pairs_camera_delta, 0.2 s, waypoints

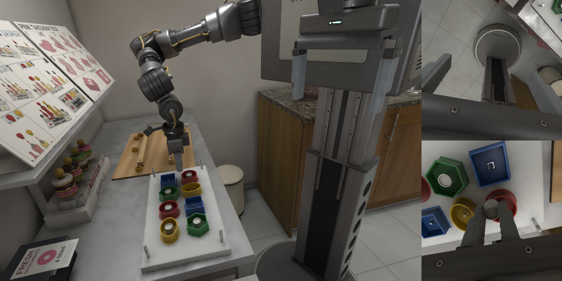R -108 85 777, 8 90 44, -15 -42 89, 20. L 193 -68 356, 8 90 44, -61 -30 73, 110. Base. Camera 506, -8 -90 -44

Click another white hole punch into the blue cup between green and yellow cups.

R: position x=+22 y=+23 z=-53 rotation rx=-0.1 ry=-0.3 rz=-0.2 grip=-20 | L: position x=+0 y=+0 z=+0 | base forward=+0 left=+0 turn_left=+0.0
